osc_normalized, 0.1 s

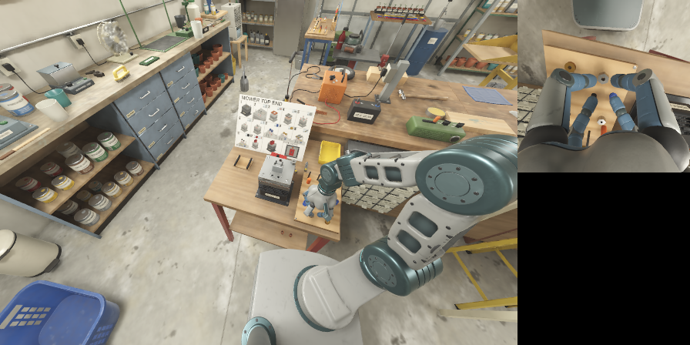R 367 -8 69, 0 0 -100, 67 74 0, 39, tips 0 -29 157, 29 0 158, 0 29 158, -29 0 157. Base. Camera 12 174 748, 60 10 -80, 16 -99 0

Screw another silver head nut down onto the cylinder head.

[-0.003, -0.003, -0.028, 0.000, 0.000, 0.017, 0.51, 0.000, 0.000, 0.000, 0.000, 0.000, 0.000, 0.000, 0.000, 0.000, 0.000, 0.000, 0.000, 0.000, 0.000, 0.000]
